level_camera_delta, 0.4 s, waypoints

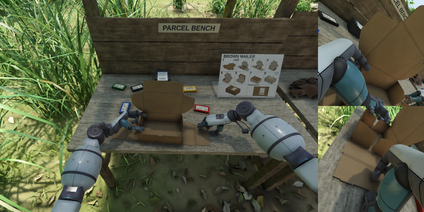R 283 762 527, -18 98 4, -96 -18 23, 17, tips 24 32 133, 26 84 136, 9 55 93. L -95 686 546, 98 19 -5, -5 1 -100, 49, tips 23 -10 153, 22 -105 154, 9 -54 93. Base. Head 0 46. Camera 766, 0 72 70, 100 0 0

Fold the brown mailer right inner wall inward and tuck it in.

R489502501501500499501t500500500i500499500m500500499 L501514497499500499505t487504498i496498499m500500500 B500500500 E499500
